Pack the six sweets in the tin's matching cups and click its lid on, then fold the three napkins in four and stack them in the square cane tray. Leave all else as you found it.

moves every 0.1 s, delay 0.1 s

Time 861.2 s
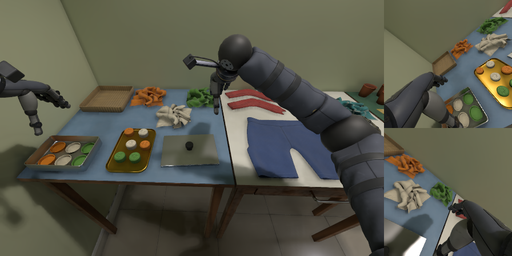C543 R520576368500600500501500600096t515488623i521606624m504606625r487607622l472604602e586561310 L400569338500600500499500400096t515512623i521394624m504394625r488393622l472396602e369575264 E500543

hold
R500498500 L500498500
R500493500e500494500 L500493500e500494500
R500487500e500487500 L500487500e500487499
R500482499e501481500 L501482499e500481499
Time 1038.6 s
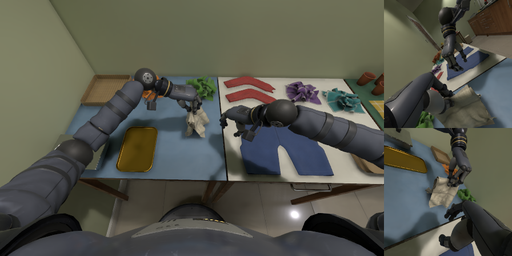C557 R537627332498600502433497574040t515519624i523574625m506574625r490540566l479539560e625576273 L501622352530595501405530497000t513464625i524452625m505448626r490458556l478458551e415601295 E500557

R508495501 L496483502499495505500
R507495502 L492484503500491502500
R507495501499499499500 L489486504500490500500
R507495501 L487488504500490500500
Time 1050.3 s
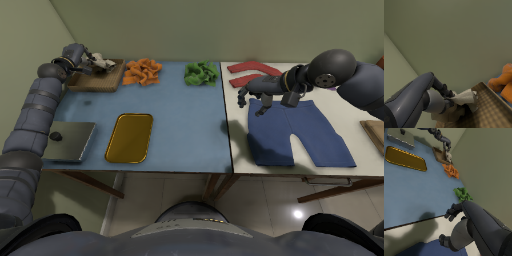C557 R547597333500600500430500571040t515519624i523574625m506574625r490540566l479539560e630561272 L387605408500578562500562422000t513464625i524453625m505448626r490457556l478458551e389595280 E500557

L501506491496500500500
L500504494497500500500
L500502496498500500500
hold
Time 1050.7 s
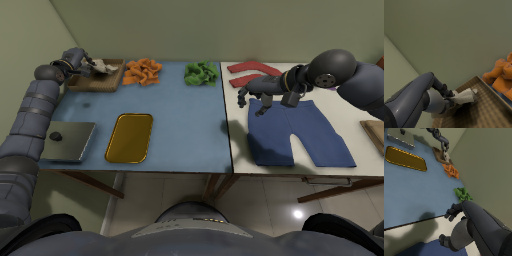C557 R547597333500600500430500571040t515519624i523574625m506574625r490540566l479539560e630561272 L387608404500582558500558418000t513464625i524453625m505448626r490457556l478458551e388596278 E500557

hold
hold
hold
L500502498497500500500
L500505495494500500500
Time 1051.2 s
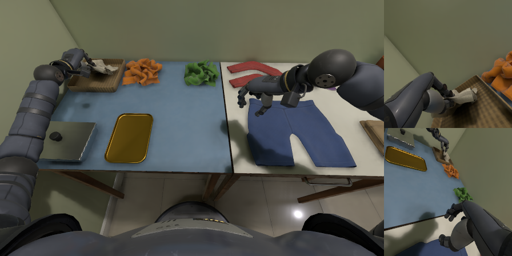C557 R547597333500600500430500571040t515519624i523574625m506574625r490540566l479539560e630561272 L387608404500583556500556417000t513464625i524453625m505448626r490457556l478458551e388596278 E500557

L500508493492500500500
L500510492489500500500
L500512492487500500500
L500513493487500500500
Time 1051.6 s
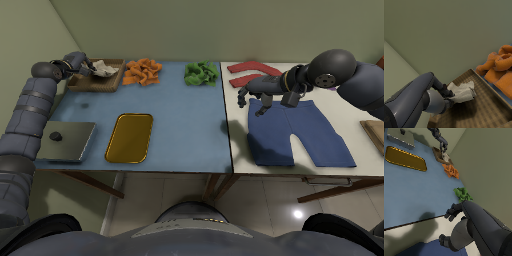C557 R547597333500600500430500571040t515519624i523574625m506574625r490540566l479539560e630561272 L387614399500592540500540408000t513464625i524453625m505448626r490457556l478458551e387594279 E500557

L500512494487500500500
L500513494487500500500
L501511496488500500500
L501509498490500500500
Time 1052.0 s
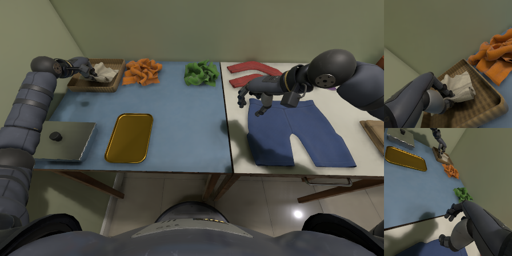C557 R547597333500600500430500571040t515519624i523574625m506574625r490540566l479539560e630561272 L387619397500597524500524403000t513464625i524453625m505448626r490457556l478458551e388591283 E500557

L500505499494500500500
L500503499497500500500
L500502499498500500500
hold
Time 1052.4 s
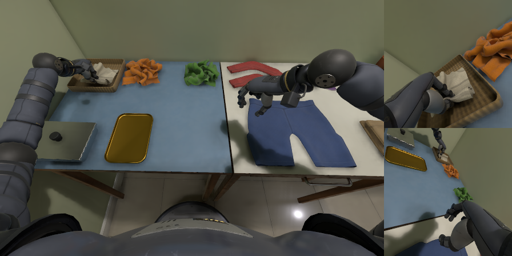C557 R547597333500600500430500571040t515519624i523574625m506574625r490540566l479539560e630561272 L387621396500599517500517401000t513464625i524453625m505448626r490457556l478458551e389590286 E500557

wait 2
Lt503489496i499500500m501502498r500501502l500501501
Lt502504499i501487502m501489500r500502506l501501503
Lt502514499i500477501m501484499l501502507
L500499500t502517500i501477500m500482500l500502505
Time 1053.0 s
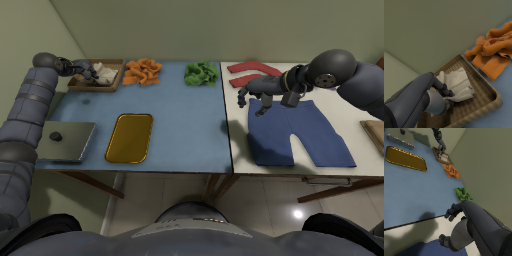C557 R547597333500600500430500571040t515519624i523574625m506574625r490540566l479539560e630561272 L387621396500599517500517401003t514464624i524448626m506443625r490459559l479459553e389589286 E500557

Li499484499m500487500r500500502l500501502
Lt500505500i499493499r500500502l500500502
Lm500498500
Li500500499r500500502
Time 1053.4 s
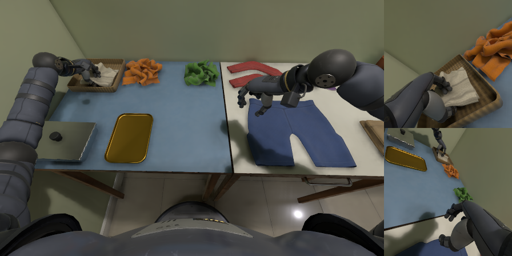C557 R547597333500600500430500571040t515519624i523574625m506574625r490540566l479539560e630561272 L387621396500599517500517401036t515479624i524428626m506427625r490460563l478461557e389589286 E500557

Lr500500502l500500502
Lr500500502
hold
L500499500
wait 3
L500496499
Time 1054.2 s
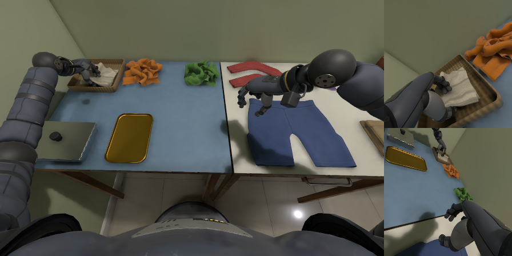C557 R547597333500600500430500571040t515519624i523574625m506574625r490540566l479539560e630561272 L387620396500599517500517401036t515479624i524428625m506428625r490460566l478461560e389589286 E500557

L500493499
L499489499
L499487498
L500486498
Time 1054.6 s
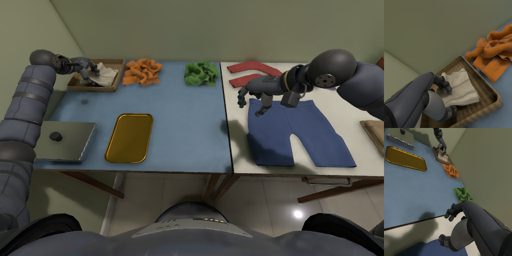C557 R547597333500600500430500571040t515519624i523574625m506574625r490540566l479539560e630561272 L387617396500599517500517401036t515479624i524428625m506428625r490460566l478461560e388588286 E500557

L501486499
L500488499
L500491499
L500494500
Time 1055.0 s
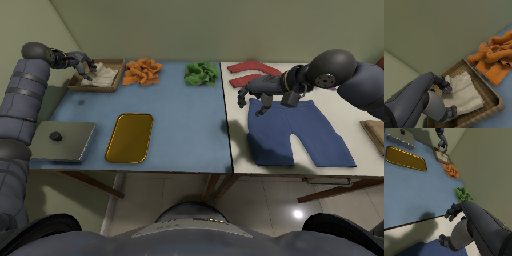C557 R547597333500600500430500571040t515519624i523574625m506574625r490540566l479539560e630561272 L387611395500599517500517401036t515479624i524428625m506428625r490460566l478461560e387586286 E500557

L500496500
hold
hold
hold
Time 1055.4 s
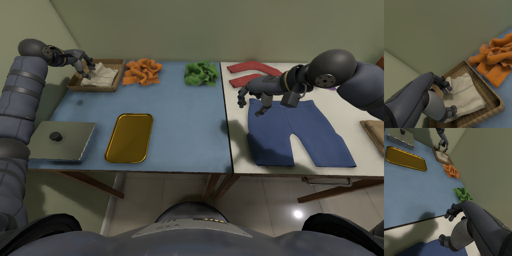C557 R547597333500600500430500571040t515519624i523574625m506574625r490540566l479539560e630561272 L387610395500599517500517401036t515479624i524428625m506428625r490460566l478461560e387586286 E500557

L499498501t500495500i500504500m500505500
L498496502501500500500
L496492505502500500500t500495500i500504500m500505500
L493488508502500500500t500495500i500504500m500505500
L492486511502500500500t500496500i500504500m500505500
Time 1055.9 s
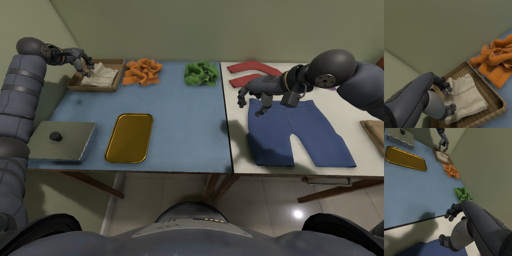C557 R547597333500600500430500571040t515519624i523574625m506574625r490540566l479539560e630561272 L386607397500598519500519402026t515474624i524432625m506433625r490460566l478461560e387584288 E500557

L491486512503500500500t500496500i500504500m500505500
L491488515505500500500t500496500i500504500m500505500
L490492518506500500500t500496500i500504500m500505500
L490496519506500500500t500495500i500505500m500505500
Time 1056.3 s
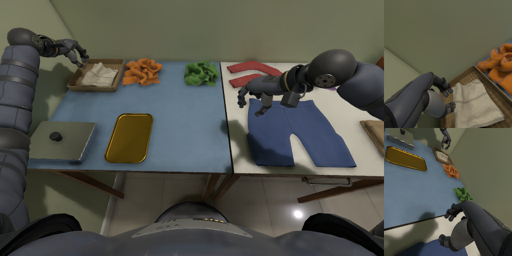C557 R547597333500600500430500571040t515519624i523574625m506574625r490540566l479539560e630561272 L382602403500597524500524403016t515469625i524437625m506439625r490460566l478461560e390581293 E500557

L492499519506500500500t500495500i500505500m500505500
L493500517505500501500t500495500i500505500m500505500
L495500513504500501500t500495500i500505500m500505500
L496500508503500500500t500495500i500505500m500505500
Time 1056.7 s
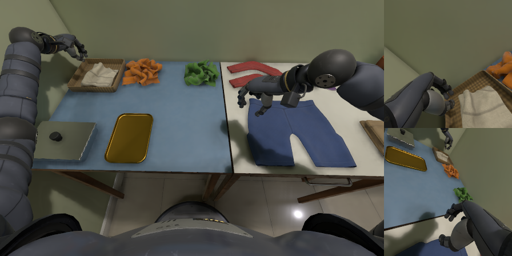C557 R547597333500600500430500571040t515519624i523574625m506574625r490540566l479539560e630561272 L378601411500595532499532405004t515463625i524443625m506445625r490460566l478461560e394578298 E500557

L498500505502500500500t500495500i500505500
Lt500498499i500501499m500501499
Lt500493498i499504499m500504499r500500499l501500499
Lt501488496i499505498m500506497r500500497l501500497
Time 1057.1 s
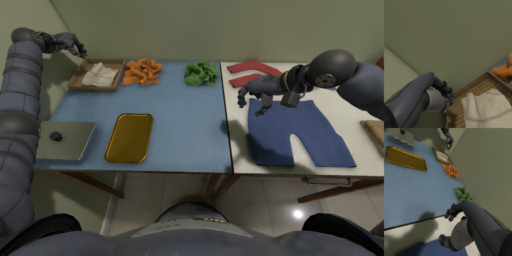C557 R547597333500600500430500571040t515519624i523574625m506574625r490540566l479539560e630561272 L377601414500594534499534406000t516459624i524447625m506449625r490460566l478461560e394577299 E500557

Lt501486495i498507498m499508497
Lt501491496i499504498m499505497
L502500500t500496498i499501499m500501498
L504500500500499500500t500505500i500495500m500493500r500500502l500500502
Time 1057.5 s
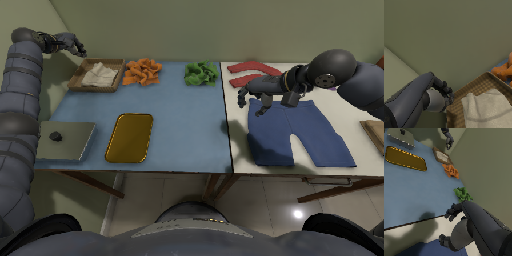C557 R547597333500600500430500571040t515519624i523574625m506574625r490540566l479539560e630561272 L378601413500594534500534406000t516457624i523448625m506450625r490460563l479461557e394577299 E500557

L509501500499499500500t500511501i501490501m500488501
L513502501498499500500
L516502501498498500500i500494501r500500502l500500501
L518502501498497500500
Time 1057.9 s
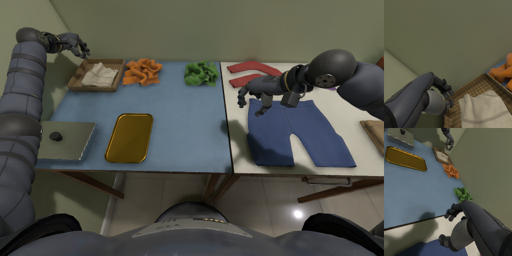C557 R547597333500600500430500571040t515519624i523574625m506574625r490540566l479539560e630561272 L382602414499595532501532405012t515466624i524439626m506439625r490460565l479461559e395579299 E500557

L519503501498498500500
L519503501497498500500
L518504501497497500500
L517506501498497500500
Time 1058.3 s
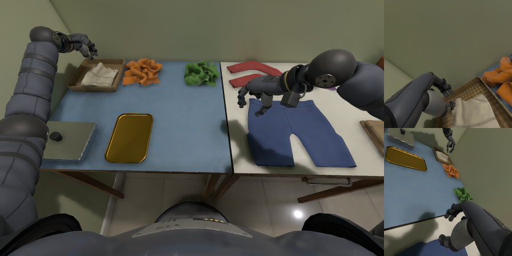C557 R547597333500600500430500571040t515519624i523574625m506574625r490540566l479539560e630561272 L390603414498596529505529404014t516468624i524438626m506438626r490460566l479461559e398581300 E500557

L514512500498498500500
L510515500498498499500
L507516501498498499500
L506517501498498500500
